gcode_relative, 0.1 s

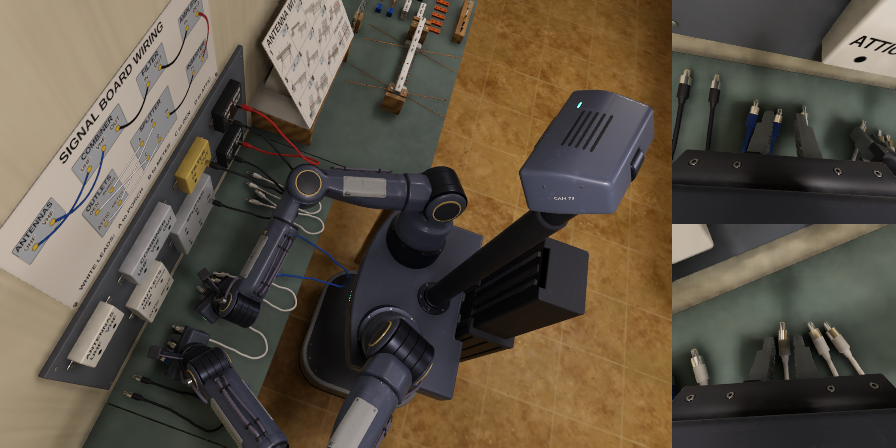R 537 177 821, 54 -20 -82, -33 -94 0, 21. L 546 327 866, 57 -15 -81, -1 -99 17, 24. Base. Camera 286 410 1985, 0 -43 -91, -94 -31 15

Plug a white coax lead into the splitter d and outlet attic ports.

G4 P0
